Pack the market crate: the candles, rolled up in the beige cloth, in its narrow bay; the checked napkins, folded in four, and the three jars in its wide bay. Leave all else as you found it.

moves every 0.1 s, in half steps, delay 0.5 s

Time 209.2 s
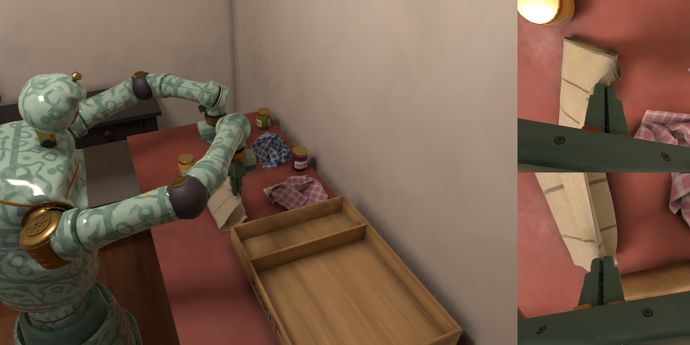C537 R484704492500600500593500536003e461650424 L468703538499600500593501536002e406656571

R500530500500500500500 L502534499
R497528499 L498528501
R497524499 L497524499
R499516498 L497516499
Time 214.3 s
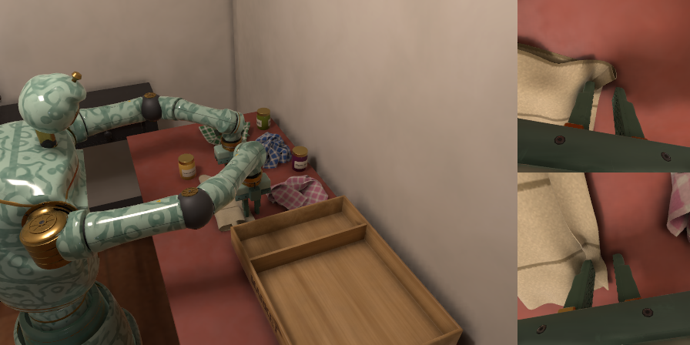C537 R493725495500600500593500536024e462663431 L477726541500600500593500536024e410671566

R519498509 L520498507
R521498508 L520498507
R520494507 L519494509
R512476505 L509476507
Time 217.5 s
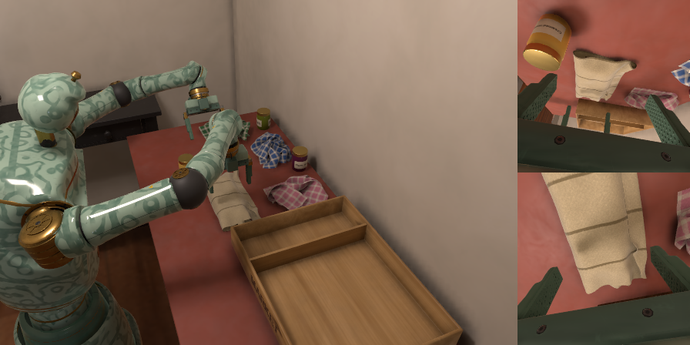C537 R475706505500600500593500536110e459652434 L455697564523578441593499536110e374673597

R491502508 L497520499
R495500503502500499500
L499500498
L499500498500500500500
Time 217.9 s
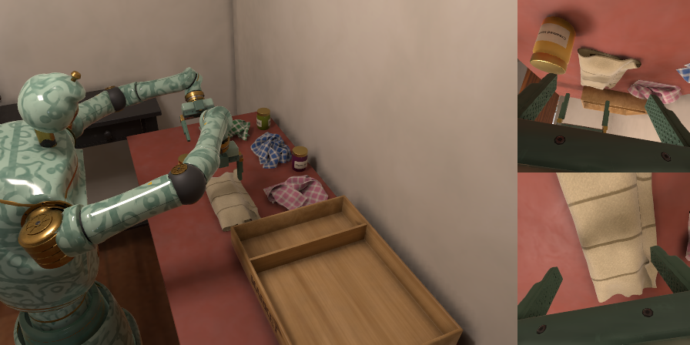C537 R469706510500600499593500536110e458652438 L452702567528565429593499536110e367679599

R500502500500500500494
R500518500
R502538499
R503548501
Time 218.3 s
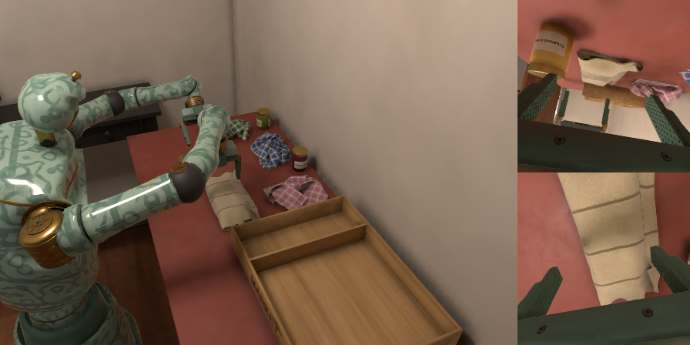C537 R468707512500600500593500536110e457652440 L452705567529559425593500536110e365683599

R504548500
R503538501
R500526500
R497520499
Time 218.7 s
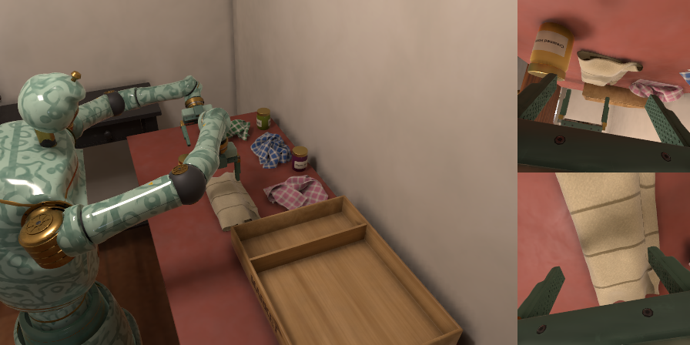C537 R468711512500600500593500536104e458655440 L452706567529559425593500536110e365684599

R499520498
R499522498
R500522500
R500520500
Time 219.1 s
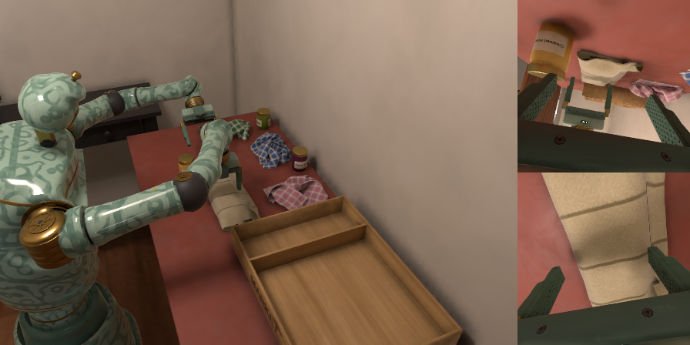C537 R469719512500600500593500536104e458660440 L452706567529559425593500536110e365684599

R499518498
R496514498
hold
hold
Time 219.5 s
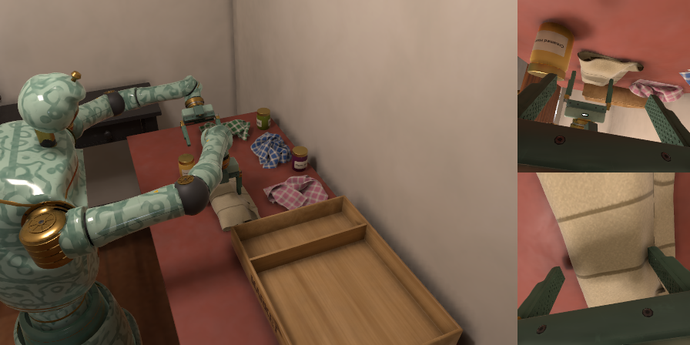C537 R469724512500600500593500536104e459662440 L452706567529559425593500536110e365684599

hold
hold
R500500500498500501460
R503500501498500501460
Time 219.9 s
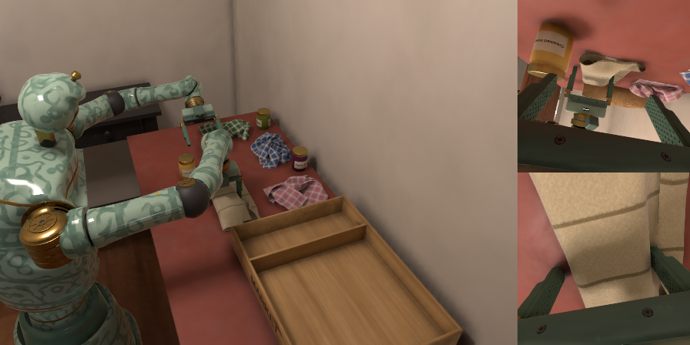C537 R469726512501600500593499536104e459664440 L452706567529559425593500536110e365684599

R503500501499500503460
R502506499499500503490
R503502501500500500490
R503500501499500498490
R502500499500500500490
R502500499500500500490
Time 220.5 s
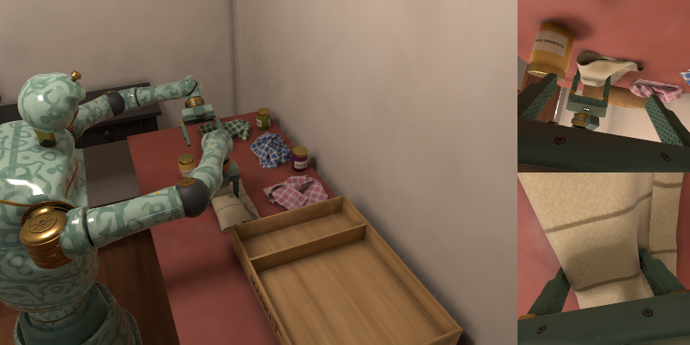C537 R469726512500600500593500536053e458664441 L452705567529559425593500536110e365684599

R502500499500500500490
R500500500500500500490
hold
hold
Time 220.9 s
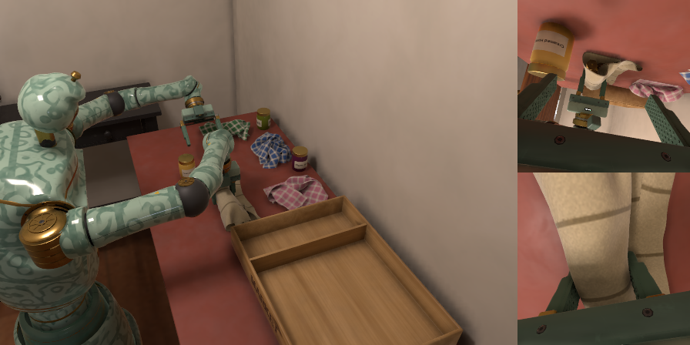C537 R470726513500600500593500536051e458664441 L452706566529559425593500536110e365684599

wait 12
R499494498
R500490500
R500486500
R500484500
R499482498
R499482498
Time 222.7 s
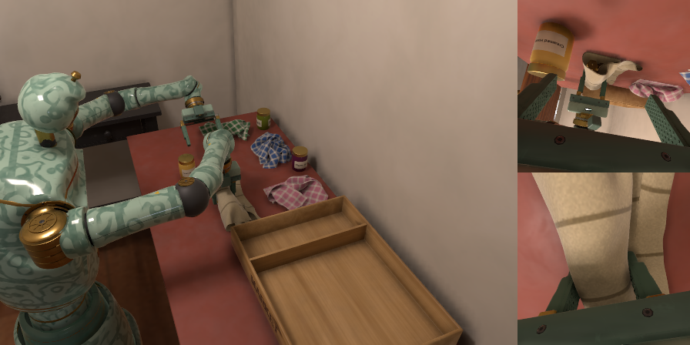C537 R470726513500600500593500536051e458664441 L452706567529559425593500536110e365684599

R500482500
R500482500
R500476500
R500468500
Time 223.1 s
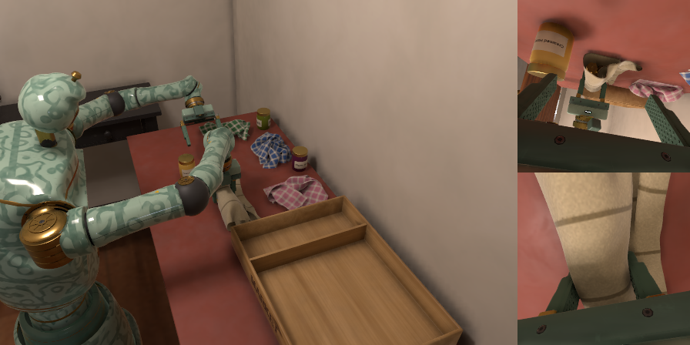C537 R470724513500600500593500536051e458663441 L452706567529559425593500536110e365684599

R500464500
R500464500
R500464500
R500462500
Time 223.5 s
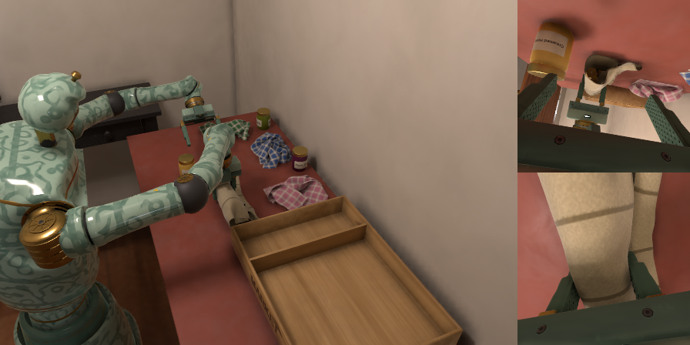C537 R470721513500600500593500536051e458661441 L452706567529559425593500536110e365684599

R500464500
R500466500
R500478500
hold
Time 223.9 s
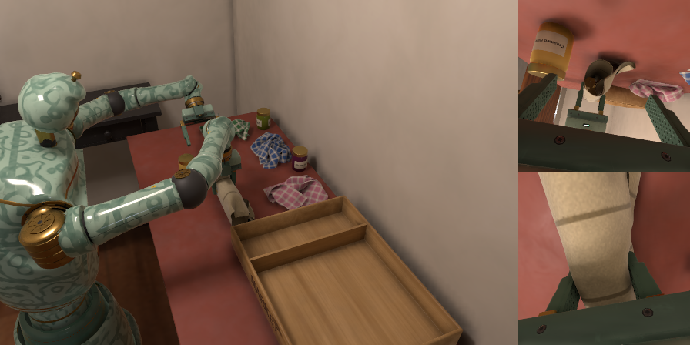C537 R470715513500600500593500536051e458657441 L452706567529559425593500536110e365684599

hold
hold
hold
R499494498500502500500 L497496499
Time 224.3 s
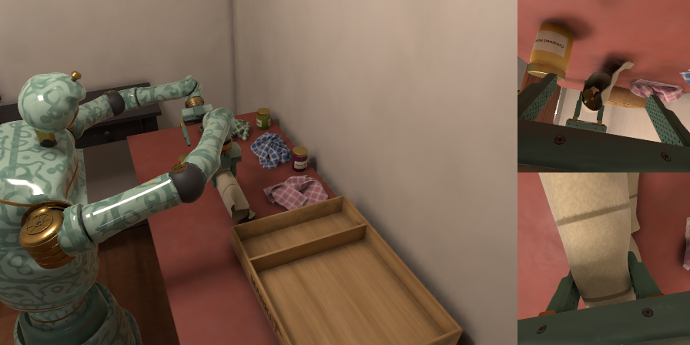C537 R471708513500600500593500536051e457653442 L452706567529559425593500536110e365684599

R504484495500510500500 L489482497504494502500
R509472492500520500500 L483466494509488504500
R511464491502524499500 L478456494513484506500
R513464490501524497500 L478456494513484506500
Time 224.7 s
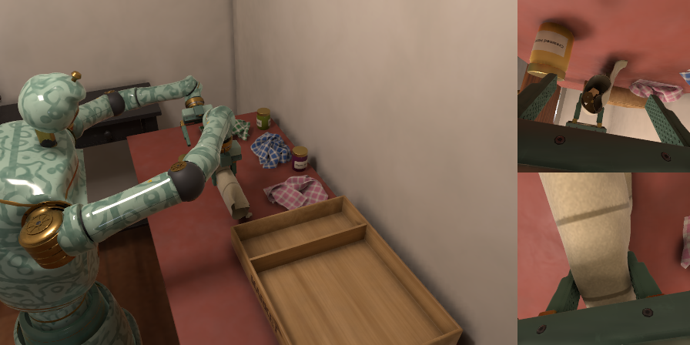C537 R471707513500600500593500536051e456652442 L452706567529559425593500536110e365684599

R513466490499524498500 L478458494513484506500
R513468490500524500500 L477460493513484506500
R513476490500524500500 L482470481509486504500
R515484489500524500500 L489480469504488502500
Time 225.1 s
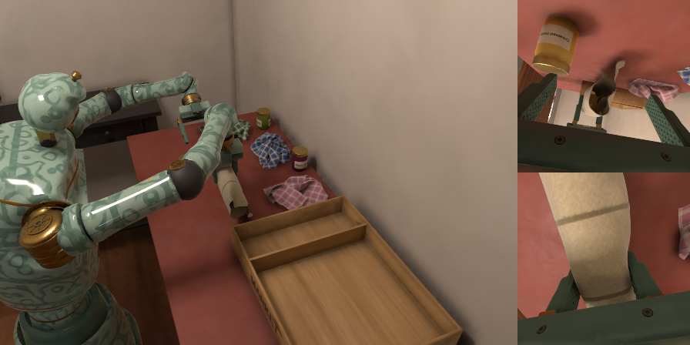C537 R472704512500600500596500527051e456651441 L450701566532563429591500541110e362682600

R515490489500524500500 L493488465501488502500
R515492489500524500500 L493488465501488502500
R515492489499524498500 L491488461501488502500
R515492489499524498500 L489488462501486502500
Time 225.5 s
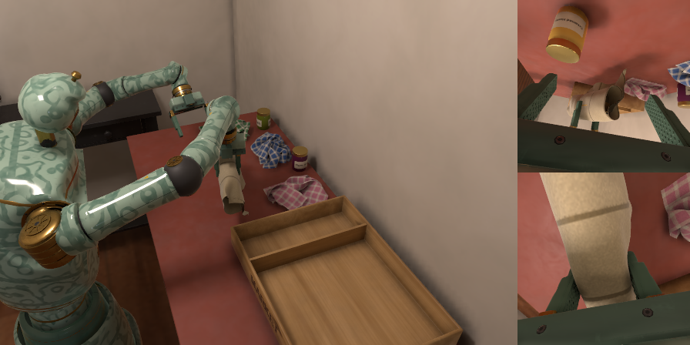C537 R475697510500600500600500508051e456647440 L445693564538571440585500553110e356675602

R515492489502524499500 L490488464501486502500
R513490490502524499500 L492488463501488502500
R512490488500524500500 L492488463502488503500
R515492489500524500500 L490488464502488503500
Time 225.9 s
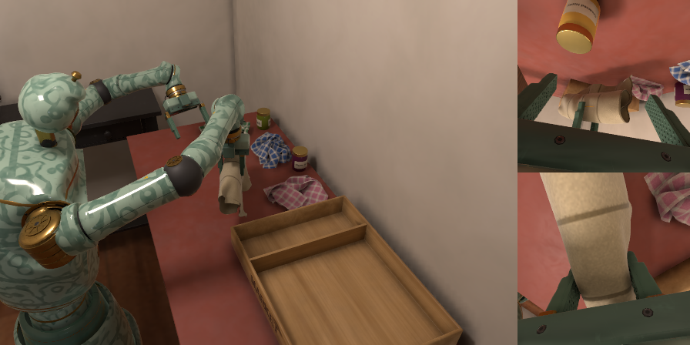C537 R478696508500600500600500493051e456647439 L444691558541572444580500559110e355674603

R515492489500524500500 L490488464503488501500e504482500
R515492489500524500500e502506496 L492488463503488501500
R514490487499524498500 L492488463501486502500
R515492489499524498500 L492488463501486502500
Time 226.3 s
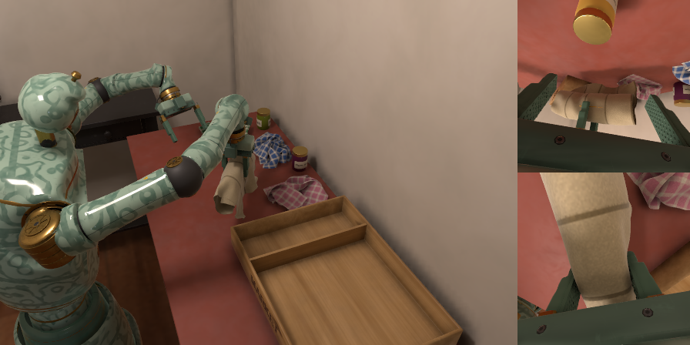C537 R482695506500600500596500474051e456646438 L442688549546574450573501568110e354672603

R513490490500524500500 L490488464501488502500
R513490490500524500500 L490488464501488502500
R515490489502524499500 L490490464501488502500
R515492489502524499500 L492490463503488501500
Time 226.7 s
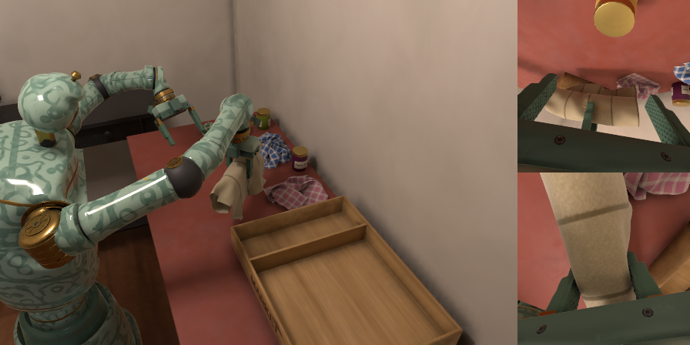C537 R485694504500600500590500457051e457647438 L441686542549575456566500575110e356669603

R516496488500522500500 L502494452503486501500
R519500489500520500500 L513498444500486500500
R522502490499520498500 L517502439500488500500
R522502490499520498500 L517502439499488498500
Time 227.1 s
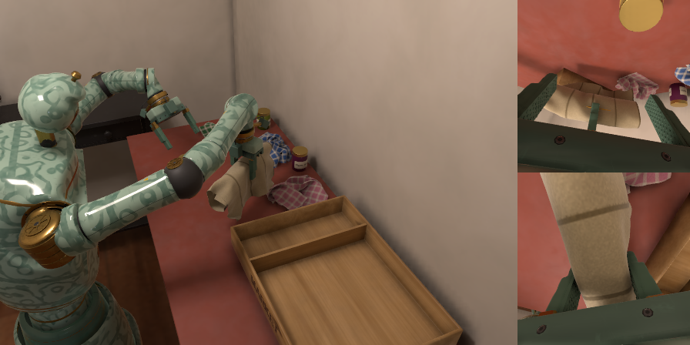C537 R488692502500600500583500444051e457647437 L440684535552576461560500580110e359667602

R519500489500520500500 L517502439499486498500
R521500488502520499500 L517502439499486498500
R522500487502520499500 L519500438499486498500
R522502487500520500500 L519500438499486498500
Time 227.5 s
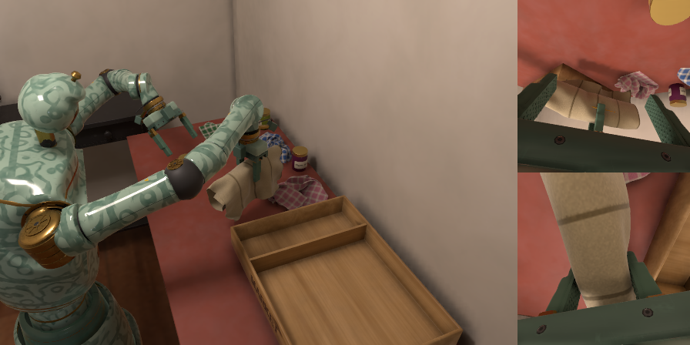C537 R492692500500600500573500432051e457647437 L441684525555576467552500586110e368663599

R521502488500520500500 L517502439499488498500
R520500491499520498500 L516502440499488498500
R522500490499520498500 L517502439499486498500
R521500488500520500500 L517502439499486498500
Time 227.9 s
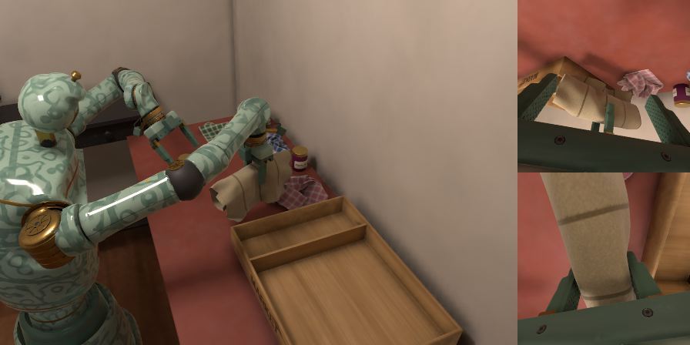C537 R497693498500600500562500422051e457648437 L445684513559576472543500590110e381659593

R521502488500520500500 L517502439499486498500
R522502490499518498500 L515502443499488498500
R522510490 L508500463
R522520487502504499500
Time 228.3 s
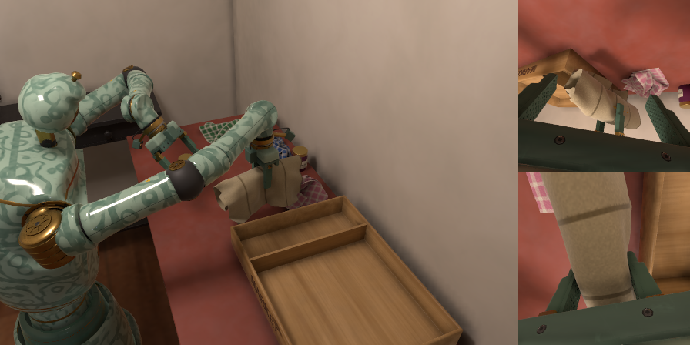C537 R501694495500600500550500413051e457649439 L449685500562575478534500594110e394653582

R524526486
R523524484 L498498501500500500500
R513512490 L499498498
R504502495
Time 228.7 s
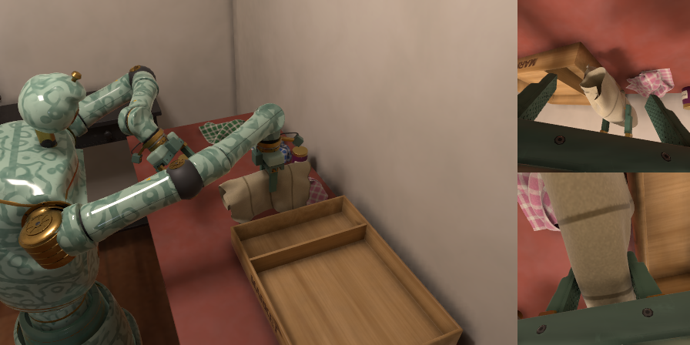C537 R507696493500600499538499407051e456651442 L453686487565575484524500597110e405647567

hold
hold
hold
hold
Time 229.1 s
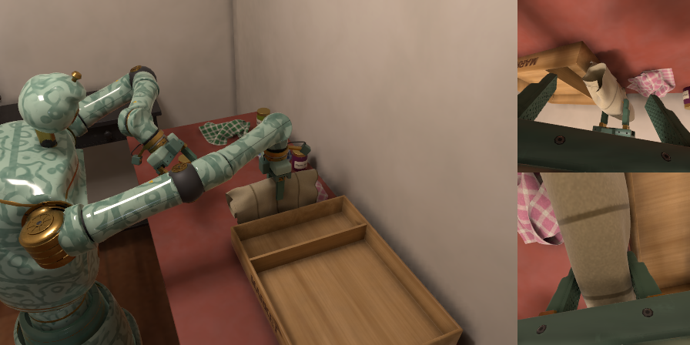C537 R511701490500600500537500407051e456655443 L453685487565575484524500597110e405646567

hold
hold
hold
R504500491 L503498489500496500500
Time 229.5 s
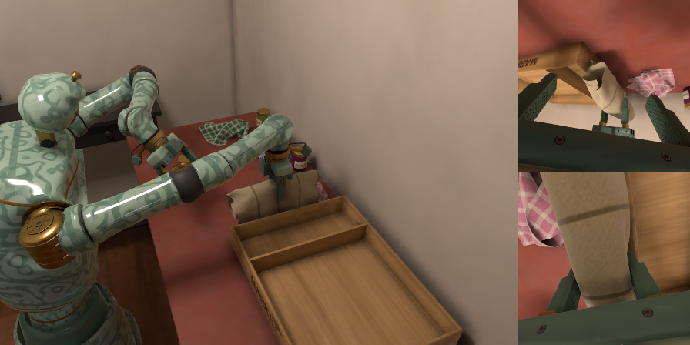C537 R511701490500600500537500407051e456655443 L453685487565574484524500597110e405647567

R509502481 L507498480500494500500
R512504472 L510496473500492500500
R513504474 L509496472500492500500
R511504475 L507496473500492500500
R511504475498500501500 L508496474500492500500
R513504474 L508496474500492500500
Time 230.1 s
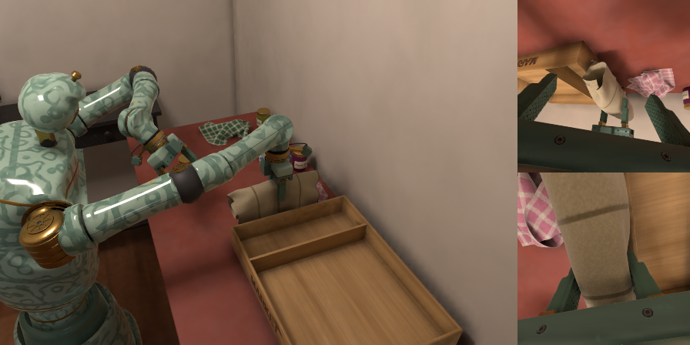C537 R512701489500600500537500407051e457655443 L454685486565575485523500597110e406646566

R513504474 L508496474499494498500
R511502475 L508496474499494498500
R511502475 L508496474500492500500
R513504474 L510498473501492502500
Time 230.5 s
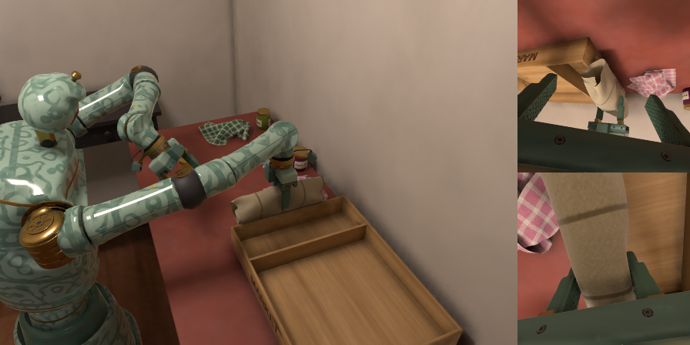C537 R515703483500600500537500407051e458656438 L456685480566575489516500599110e409642557

R513504471 L510500473501492502500
R511502471 L507502473501492502500
R511502471 L507502473500492500500
R511502471 L507502473500492500500
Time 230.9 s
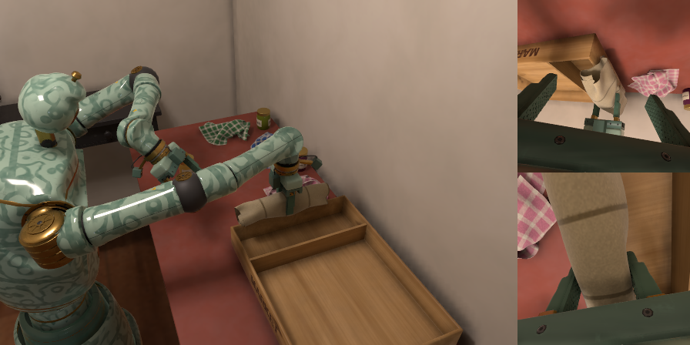C537 R518704478500600500537500407051e459656436 L458684475566575493511500599110e411640550

R511504471 L510502473499492503500
R512502470 L510502473499492503500
R512502472 L508502474499492503500
R506500483 L503500485
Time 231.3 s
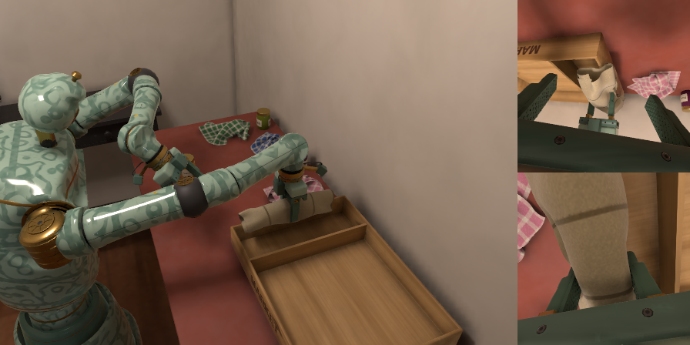C537 R521705472500600500537500407051e461657432 L460685469566575497505500600110e413638542

hold
L498498501
hold
hold
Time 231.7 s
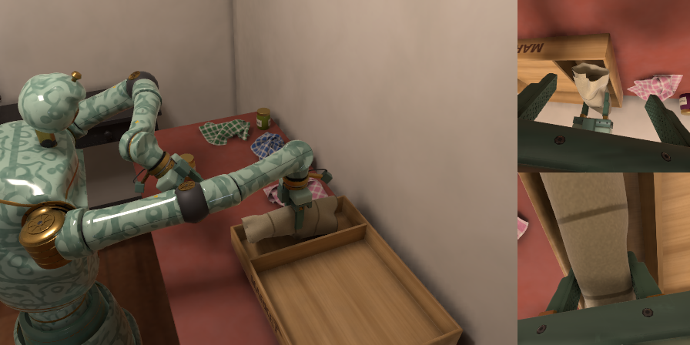C537 R523707466500600500537500407051e461657429 L462686464564577500500500600110e414638536

hold
R497494499
hold
hold
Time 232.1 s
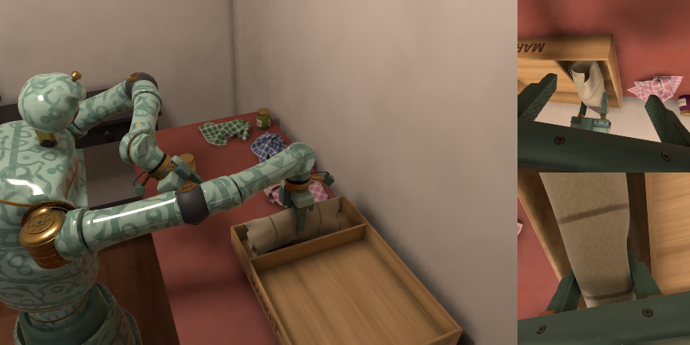C537 R524707465500600500537500407051e462658428 L463686463564577501498500600110e414637533

hold
hold
hold
R499504498
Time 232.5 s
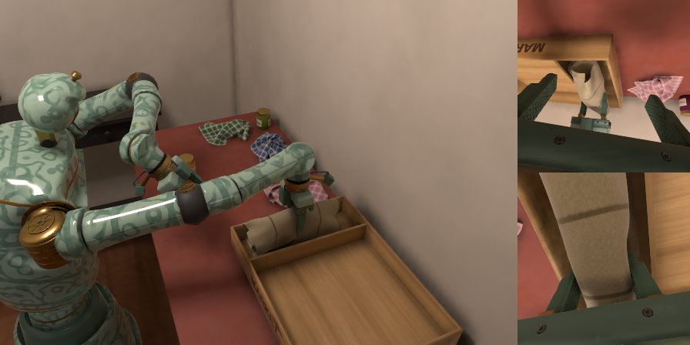C537 R524707465500600500537500407051e462657428 L463686463564577501499500600110e414637533

R500510496
R501514495
R503512494
R501512495
R501512495
R501516497
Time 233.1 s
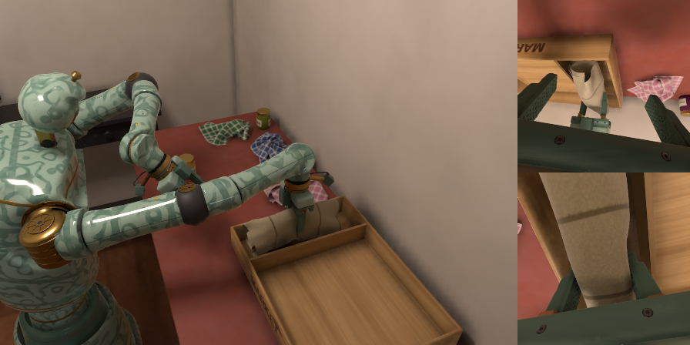C537 R524708465500600500537500407051e462658428 L463686463564577501499500600110e414637533

R499520498
R498522501
R498522501
R500522500
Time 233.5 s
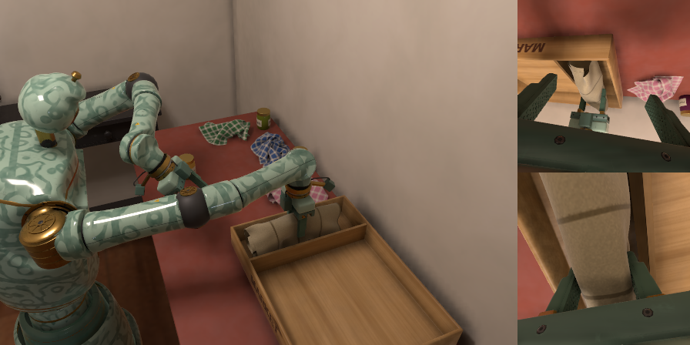C537 R525711463500600500537500407051e462660427 L463686463564577501499500600110e414637533

R500522500
R498516501
R498510501
R498508501
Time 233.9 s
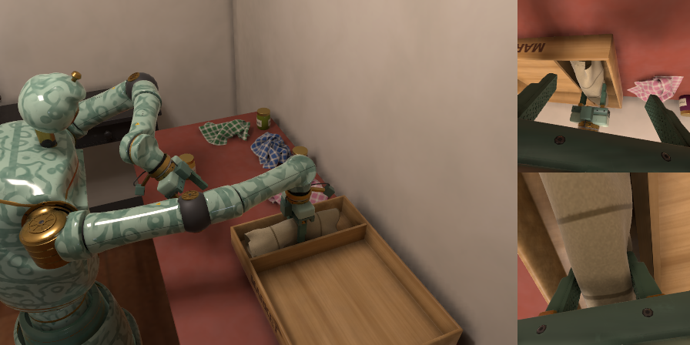C537 R525716464500600500537500407051e463663427 L463686463564577501499500600110e414637533

R497508499
R498508501
R498508501
hold
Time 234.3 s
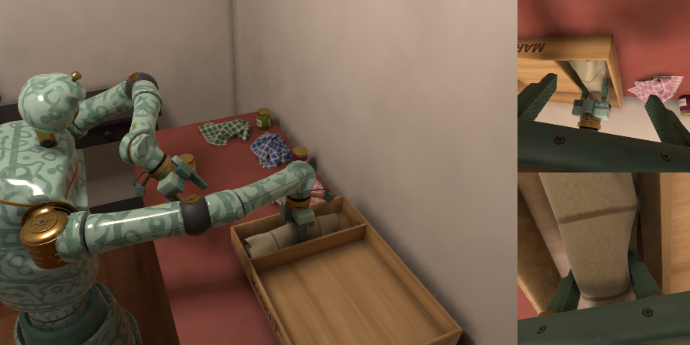C537 R525720464500600500537500407051e463665427 L463686463564577501499500600110e414637533

hold
R499506498
hold
hold
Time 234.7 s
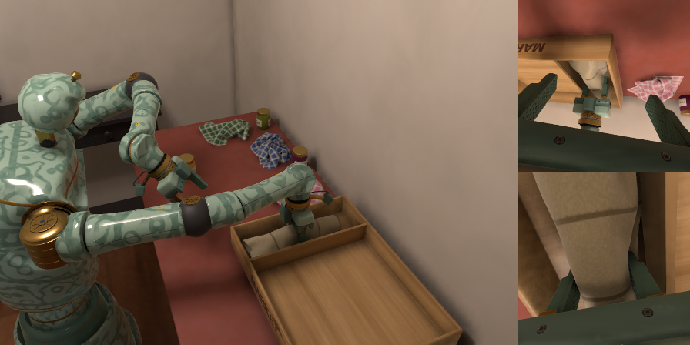C537 R525722464500600500537500407051e463666427 L463686463564577501499500600110e414637533

R500502500 L505500504501500502500
R500500500 L510500508500502504500
R498496501 L513500511
R498494501 L513498511500502504500
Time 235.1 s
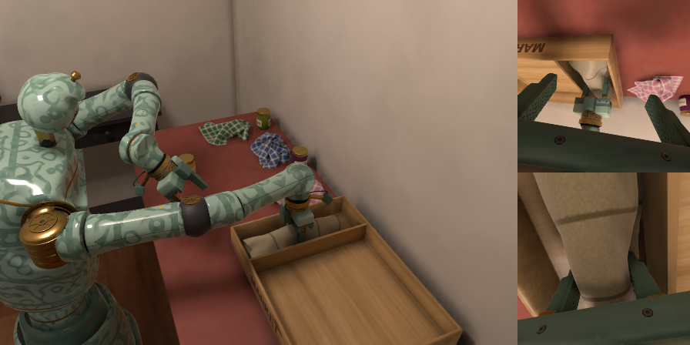C537 R525722464500600499537499407051e463666427 L463686463564577501499500600110e414637533

R497492499 L511498510500502504500
R497488499 L511498510500502504500
R498486501 L512498512500502504500
R498488501 L512498512500504504500
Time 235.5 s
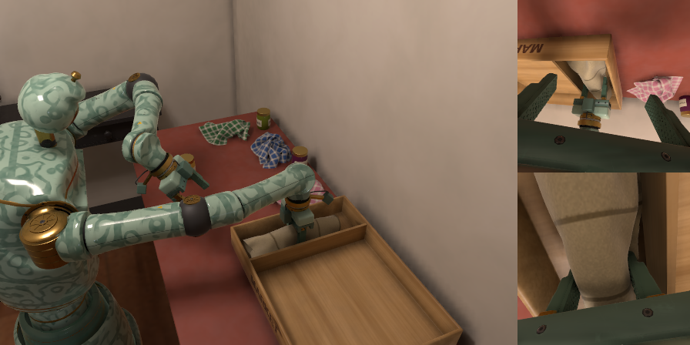C537 R525722464500600499537499407051e463666427 L464686465562578500499500600110e414638534

R498488501 L509500511
R499488498 L509500511500502504500
R497488499 L511500510500502504500e504514507
R497490499 L512500512500502504500e504514507
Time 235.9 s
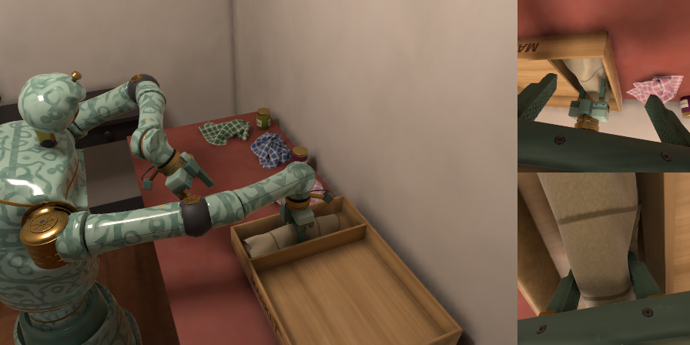C537 R525720464500600500537500407051e463665427 L467686467560580500501499600110e415640536

R498490501 L512500512500502504500e503516510
R498488501 L511498510500502504500e501508506
R498488501 L511498510500502504500
R497488499 L512498512500502504500
